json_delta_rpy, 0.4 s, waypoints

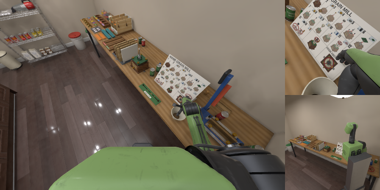R 428 -289 141, 4 3 -100, 87 -49 2, 96, tips 15 -29 113, 21 123 114, 4 123 115, -12 123 111. Base. Head 0 58. Camera 119 0 802, 53 0 -85, 0 -100 0

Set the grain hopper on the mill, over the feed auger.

{"arm": {"position": {"x": -25.9, "y": 3.8, "z": -18.7}, "rotation": {"roll": -1.4, "pitch": 2.0, "yaw": 4.0}, "thumb": {"thumb_x": 0.0, "thumb_y": -0.6, "thumb_z": -0.3}, "index": {"index_x": -0.1, "index_y": 0.1, "index_z": -0.1}, "middle": {"middle_x": 0.0, "middle_y": 0.5, "middle_z": 0.6}, "ring": {"ring_x": -0.2, "ring_y": 0.7, "ring_z": -0.6}}, "base": {"forward": 0.1, "left": 0.0, "turn_left": 0.0}}
